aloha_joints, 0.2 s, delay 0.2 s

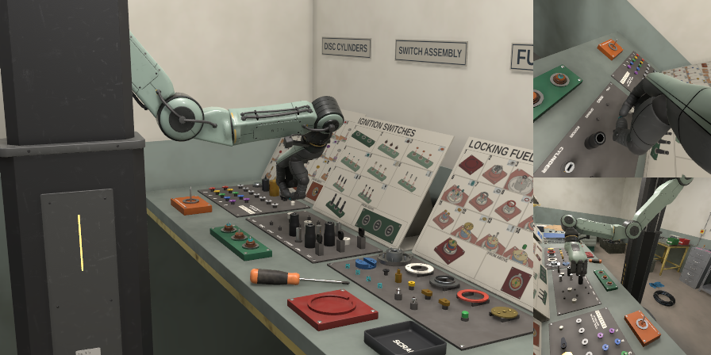R joints 95 31 64 37 -103 -99, 143 -543 906, 0 0 -100, 98 17 0, 0, tips 22 43 129, 25 66 132, 8 53 80, -14 50 72. Torso joints 757. Base. Camera -1456 63 1347, 92 -31 -22, -32 -95 -1
[1.665, 0.542, 1.116, 0.641, -1.801, -1.735, 0.00, 0.022, 0.043, 0.129, 0.025, 0.066, 0.132, 0.008, 0.053, 0.080, -0.014, 0.050, 0.072, 0.757, 0.000, 0.000, 0.000]

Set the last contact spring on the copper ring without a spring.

[1.710, 0.370, 1.415, 0.662, -1.754, -1.446, 0.00, 0.023, 0.046, 0.128, 0.025, 0.063, 0.130, 0.008, 0.053, 0.080, -0.014, 0.051, 0.071, 0.757, 0.000, 0.000, 0.000]
